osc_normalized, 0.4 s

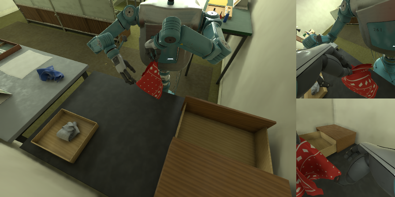R 455 -131 277, -15 58 -80, 97 26 1, 66, tips 15 6 124, 21 87 125, 4 88 125. L 393 -30 362, -15 8 -99, 47 88 0, 0, tips 14 -34 126, 21 -46 124, 5 -50 126. Base. Camera 958 58 781, -59 -13 -80, -21 98 0

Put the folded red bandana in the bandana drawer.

[-0.015, 0.013, -0.017, 0.017, 0.008, -0.028, -0.38, 0.000, 0.000, 0.000, 0.000, 0.000, 0.000, 0.000, 0.000, 0.000, 0.000, 0.000, 0.000, 0.000, 0.000, 0.000, 1.00, 0.000, 0.000, 0.000, 0.000, 0.000, 0.000, 0.000, 0.000, 0.000, 0.000, 0.000, 0.000]
